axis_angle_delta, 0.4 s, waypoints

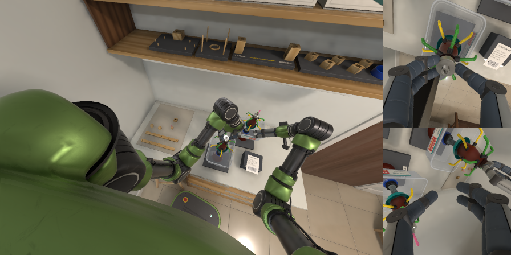R 574 -116 327, -5 72 -69, -67 49 55, 30, tips 0 -24 146, 12 23 147, -12 23 147. L 482 26 310, -2 5 -100, 40 -91 -6, 22, tips 0 20 144, 12 -19 146, -12 -20 146. Base. Camera 96 33 920, 48 26 -83, 48 -88 0

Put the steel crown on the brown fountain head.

right position: 0.0 0.0 0.0; gripper: 2.9; thumb: 0.0 0.0 0.0; index: 0.0 0.0 0.0; middle: 0.0 0.0 0.0
left position: 0.0 0.1 -0.5; rotation: 0.00 -0.95 0.31 0.1; gripper: 0.6; thumb: 0.0 -3.0 -1.5; index: 0.0 2.9 -1.4; middle: 0.0 2.8 -1.3
base: 0.0 0.0 0.0
